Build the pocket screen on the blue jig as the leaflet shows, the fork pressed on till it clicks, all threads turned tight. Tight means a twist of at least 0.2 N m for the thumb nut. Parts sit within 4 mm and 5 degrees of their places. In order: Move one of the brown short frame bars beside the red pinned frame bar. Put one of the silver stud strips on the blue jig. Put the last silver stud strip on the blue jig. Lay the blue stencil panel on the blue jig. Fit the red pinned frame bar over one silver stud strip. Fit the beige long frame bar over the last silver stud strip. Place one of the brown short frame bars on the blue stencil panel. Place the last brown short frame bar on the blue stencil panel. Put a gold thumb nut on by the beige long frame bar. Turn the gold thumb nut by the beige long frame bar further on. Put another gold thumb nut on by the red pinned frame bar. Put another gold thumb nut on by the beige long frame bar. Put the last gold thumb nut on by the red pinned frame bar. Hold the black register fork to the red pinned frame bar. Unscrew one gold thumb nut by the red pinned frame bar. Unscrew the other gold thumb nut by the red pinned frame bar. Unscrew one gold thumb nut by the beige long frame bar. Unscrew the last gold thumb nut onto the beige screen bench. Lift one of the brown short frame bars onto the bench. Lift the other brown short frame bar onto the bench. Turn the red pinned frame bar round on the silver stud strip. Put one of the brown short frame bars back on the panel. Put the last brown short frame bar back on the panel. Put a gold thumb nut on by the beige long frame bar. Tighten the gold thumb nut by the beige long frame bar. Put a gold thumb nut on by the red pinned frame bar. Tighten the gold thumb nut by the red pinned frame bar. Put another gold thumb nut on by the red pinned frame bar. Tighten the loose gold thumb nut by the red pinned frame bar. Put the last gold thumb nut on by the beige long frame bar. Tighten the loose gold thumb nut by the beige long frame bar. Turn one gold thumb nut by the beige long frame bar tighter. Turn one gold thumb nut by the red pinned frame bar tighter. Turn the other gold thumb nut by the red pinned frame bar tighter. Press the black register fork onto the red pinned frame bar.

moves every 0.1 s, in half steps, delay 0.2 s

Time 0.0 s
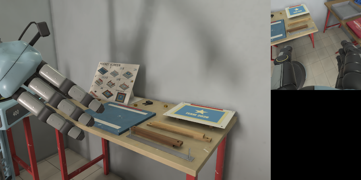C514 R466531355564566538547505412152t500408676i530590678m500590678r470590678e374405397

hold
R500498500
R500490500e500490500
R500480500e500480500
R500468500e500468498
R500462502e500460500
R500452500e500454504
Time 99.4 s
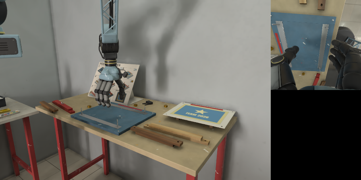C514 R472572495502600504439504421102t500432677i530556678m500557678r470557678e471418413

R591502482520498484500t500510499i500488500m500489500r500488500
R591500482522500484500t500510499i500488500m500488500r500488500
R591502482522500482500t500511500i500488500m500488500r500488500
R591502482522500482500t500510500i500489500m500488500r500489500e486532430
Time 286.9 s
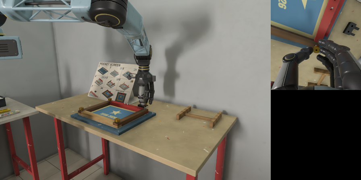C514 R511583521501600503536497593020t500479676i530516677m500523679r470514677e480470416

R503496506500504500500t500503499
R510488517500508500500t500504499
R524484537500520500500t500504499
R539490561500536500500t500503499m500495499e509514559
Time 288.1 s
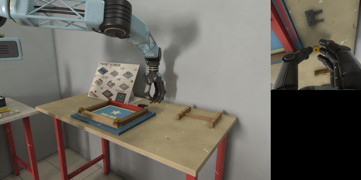C514 R526589545501600501584499554021t500478676i530519678m500522679r470517678e482478444

R498532498502502498500
R500516498t500506498i500499500m500493498r500499500
Rt500507498i500498500r500498500
Rm500492498
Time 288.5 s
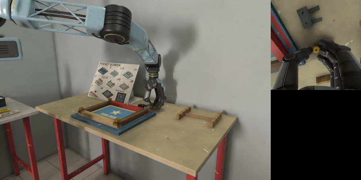C514 R527598545502600502587498550020t500479676i530517677m500522679r470516677e482484447

hold
Rt500504498i500501500m500493498r500501500
R500502500t500503499m500494498
R500506502t500501499i500502501r500502501
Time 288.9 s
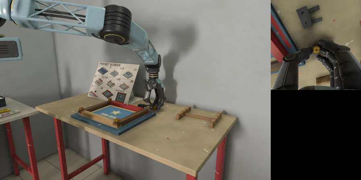C514 R526598545502600502587497550020t500480676i530516677m500523679r470514677e482484446

R500510502
R500510500t500503499
R500508500t500505499m500494498
R500506500t500506498i500499499r500499499
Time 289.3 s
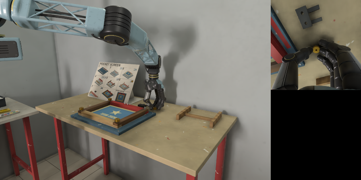C514 R527599545502600502587497550021t500478676i530518678m500522679r470516678e482485447

R500506500m500494498
R500500500
Rt500505499
hold
hold
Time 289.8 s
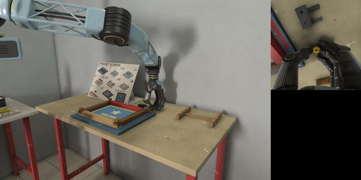C514 R527600545502600502587497550020t500479675i530517677m500522679r470515677e481485447

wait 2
Rt500503499m500495499
Rt500501500m500499500
Rt500499500m500501500
Ri500501500r500501500
Rt500499500i500502500m500501500r500502500
Rt500498500m500501500
Rt500495500i500505500m500504500r500505500
Rt500491500i500508501m500506500r500509501
Rt500490500m500504499r500509501
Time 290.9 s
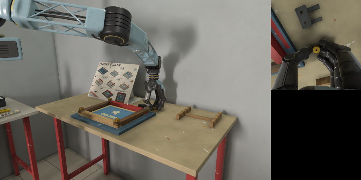C514 R527600545502600502587497550023t500478676i530518677m500524679r470516677e482485447

Rt500491500i500506501m500501499r500507501
Rt500493500
Rm500499500
Rt500498500
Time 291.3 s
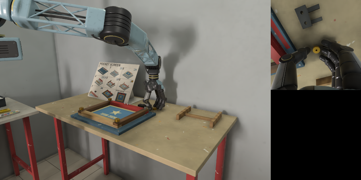C514 R527600545502600502587497550036t500470676i530525678m500529678r470525678e481485447

Rr500501500
Rt500501500
Rt500502500
hold
Rt500499500m500499500
R500486500t500503500
R498464500t500502500i500499500r500499500
R494446501500514500500t500506498i500497499m500497499r500497499
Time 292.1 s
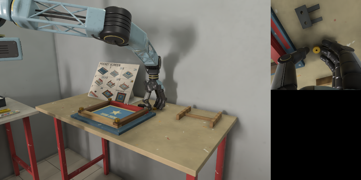C514 R527600545502600502587497550037t500467676i530527678m500527678r470527678e482485447

R488438503500532500500t500500501i500500501m500500499r500500501
R485448504502552500500t500500501i500501500m500500499r500501500
R485464504504568498500t500500501m500502501
R483478504504576498500m500501501e501488488
